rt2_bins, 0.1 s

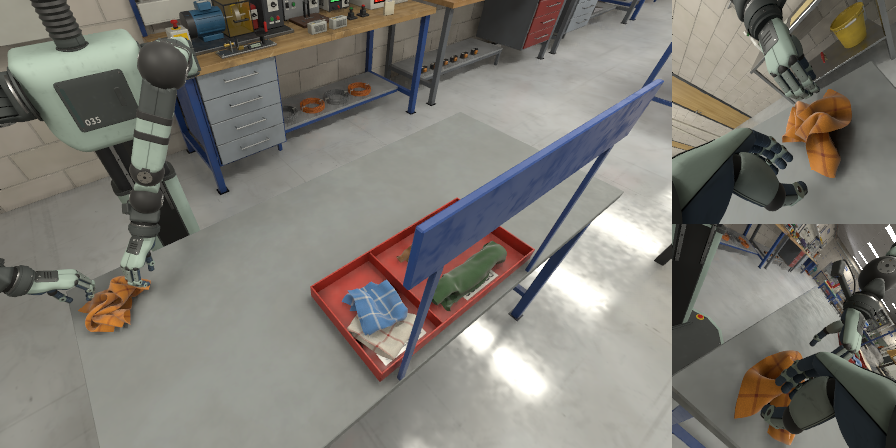R 384 -243 62, 0 -1 -100, 2 100 -1, 27, tips 13 20 104, 17 59 105, 4 59 105, -10 59 102. L 421 -91 69, 0 0 -100, -61 79 0, 28, tips 13 -19 104, 17 -59 105, 3 -60 105, -11 -60 102. Base. Camera 1115 25 770, -58 39 -72, 57 82 -1

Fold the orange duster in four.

0 128 128 125 128 128 128 168 128 128 128 128 128 128 128 128 128 128 128 128 127 124 125 128 128 128 166 128 128 128 128 128 128 128 128 128 128 128 128 128 128 128
